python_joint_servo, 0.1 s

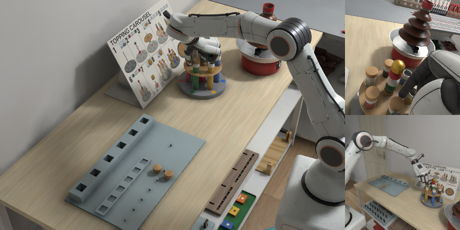R joints 18 33 79 -68 86 106, 646 -357 169, 23 -19 -95, -61 -79 1, 17, tips 21 40 176, 21 94 178, 9 61 103, -14 57 91, -31 55 82. Torso joints 420. Base. Camera 114 1178 1290, 29 -70 -66, -92 -39 0
arm.servo_j([0.311, 0.573, 1.376, -1.194, 1.508, 1.846])
arm.gripper.move(0.017)
arm.move_thumb(0.021, 0.040, 0.176)
arm.move_index(0.021, 0.094, 0.178)
arm.move_middle(0.009, 0.061, 0.103)
arm.move_ring(-0.014, 0.057, 0.091)
arm.move_little(-0.031, 0.055, 0.082)
torso.move(0.420)
base.move(0.000, 0.000, 0.000)

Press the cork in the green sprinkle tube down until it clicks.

arm.servo_j([0.310, 0.564, 1.360, -1.198, 1.532, 1.819])
arm.move_thumb(0.021, 0.039, 0.176)
arm.move_middle(0.009, 0.062, 0.106)
arm.move_ring(-0.014, 0.057, 0.093)
arm.move_little(-0.030, 0.056, 0.084)
